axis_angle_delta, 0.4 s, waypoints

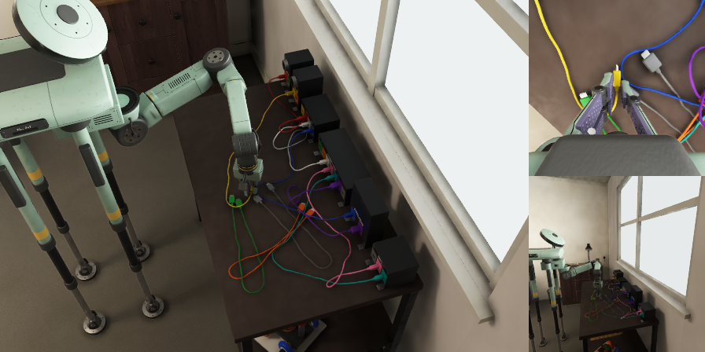R 558 -268 34, 6 11 -99, 85 -52 0, 11. Base. Camera 262 -1376 1483, 19 61 -77, 94 -33 -3

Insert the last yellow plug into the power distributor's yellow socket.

position: 3.2 4.2 6.2; rotation: -0.04 0.02 -1.00 9.9; gripper: 0.0
base: 0.0 0.0 0.0
